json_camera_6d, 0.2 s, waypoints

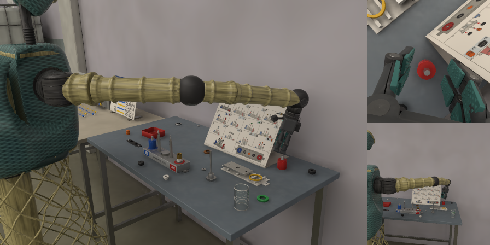R 438 108 1465, -21 90 37, 30 -30 90, 56. Base. Camera 668, -4 -95 -30
{"arm": {"position": [0.438, 0.108, 1.465], "rotation": [-0.929, -0.305, 0.208, 0.301, -0.300, 0.905], "gripper": 0.056}, "base": [0.000, 0.000, 0.000]}

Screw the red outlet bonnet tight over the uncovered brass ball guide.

{"arm": {"position": [0.439, 0.129, 1.477], "rotation": [-0.929, -0.305, 0.208, 0.302, -0.300, 0.905], "gripper": 0.056}, "base": [0.000, 0.000, 0.000]}
